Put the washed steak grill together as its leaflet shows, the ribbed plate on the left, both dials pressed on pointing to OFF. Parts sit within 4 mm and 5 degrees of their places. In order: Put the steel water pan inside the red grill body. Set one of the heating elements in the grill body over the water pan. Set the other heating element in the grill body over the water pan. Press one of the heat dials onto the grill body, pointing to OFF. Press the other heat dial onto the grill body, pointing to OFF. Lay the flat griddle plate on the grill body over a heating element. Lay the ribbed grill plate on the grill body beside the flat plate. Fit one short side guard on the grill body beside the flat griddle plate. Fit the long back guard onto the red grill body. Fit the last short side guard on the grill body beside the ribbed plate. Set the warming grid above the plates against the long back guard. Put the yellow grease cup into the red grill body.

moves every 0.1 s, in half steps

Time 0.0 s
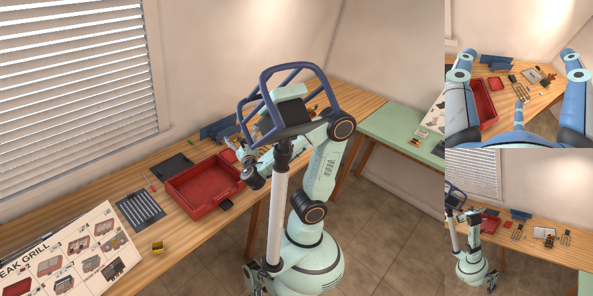C540 R531684487494507600600503506142t500418647i571541647m429541647e604631447

Rt500501500i499500500m501500500
R502502504495502508500t500512500i490494500m510494500
R508504510484504521500
R512506518473508535500t500510499i491495499m509495499
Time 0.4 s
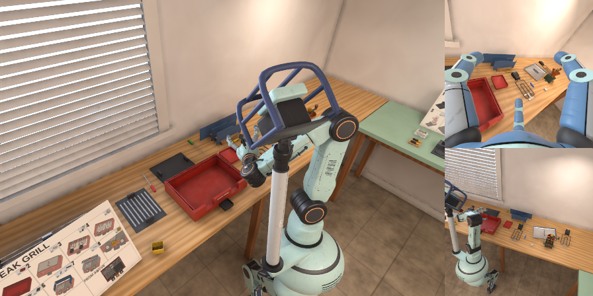C540 R532685489495514599599514503125t500429647i561535647m439535647e606631447

R518510524464512548500t500507499i491495499m509495499
R519510526460518555500t500506500i490495500m510495500
R520510527457524556500t500505500i490494500m510494500
R520512527458528554500t500506500i489494500m511494500
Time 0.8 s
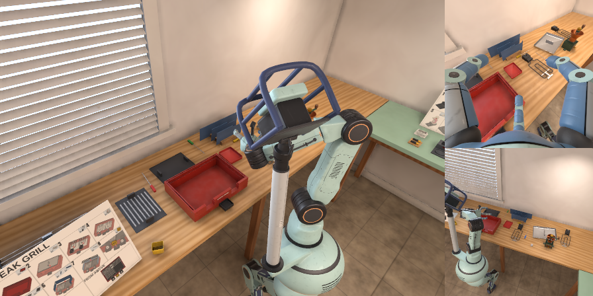C540 R536688495498543590584550478103t500437647i550529647m450529647e618633446

R522514528462532552500t500507500i490494500m510494500
R523514527464536548500t500508500i490494500m510494500
R524514530464540548500t500509500i490494500m510494500
R524514530466544545500t500509500i490494500m510494500
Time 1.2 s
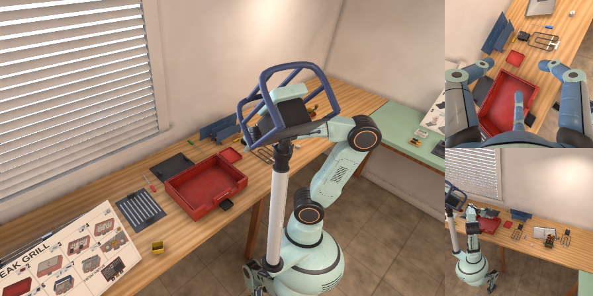C540 R541692501502566575549564441077t500447646i538522647m462522647e624633437

R525514531467548540500t500509500i490494500m510494500
R525516531470550540500t500511500i490494500m510494500
R529518533472554537500t500512500i491495500m509495500
R531520534474558533500t500512500i495497500m504497500
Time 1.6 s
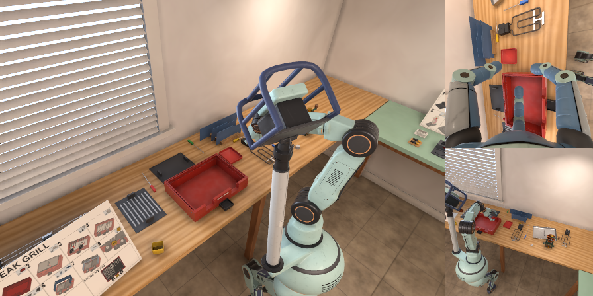C540 R548697507507583555502555417050t500461647i526515647m474515647e618632428

R531522534476560530500t500512500i497498500m503498500
R532524535478562526500t500504499i494496498m507496498
R537524535481564526500t500513495i480489491m521488491
R538526537485568524500t500506499i493496498m507496498
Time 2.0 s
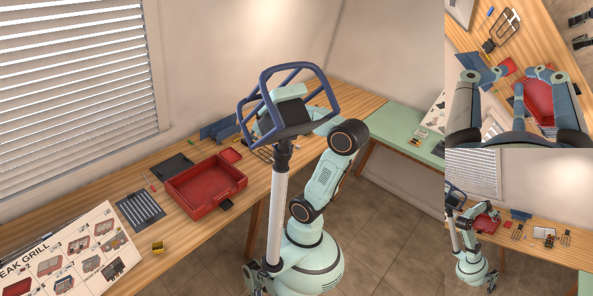C540 R554701514510592538457539419031t500471645i518510644m482510644e607630426

R540528538488568519500t500515495i486492493m513493493
R543532540492568516500t500496503i512507505m488507505
R546532539496570517500t500494503
R551536540501570517500
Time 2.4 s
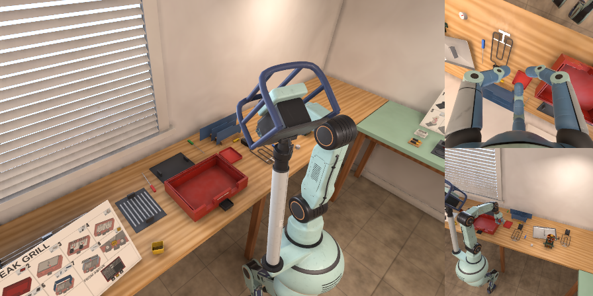C540 R565709523513596525413523457034t500473646i521512646m479512646e598630432

R555538540505570515500
R559542541512568515500
R562542540519564515500
R558540535524556515500
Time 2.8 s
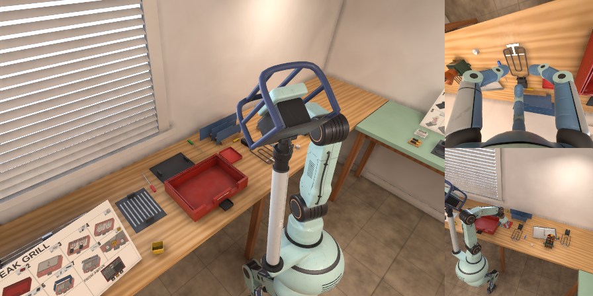C540 R578719532514595527401513507040t500472647i524514647m476514647e593630436

R546532528523542512500
R530520517516526508500
R513508506
hold
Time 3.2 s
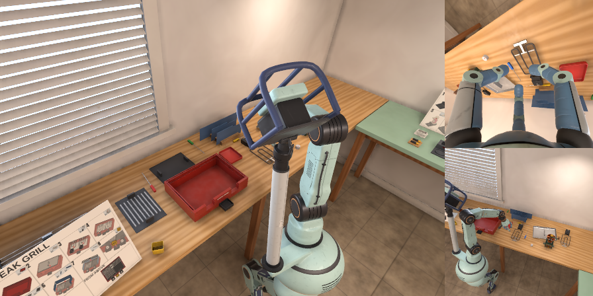C540 R584722536514593533403506524040t500472647i524514647m476514647e592630436

hold
hold
B500499501
B500497503
B500494507
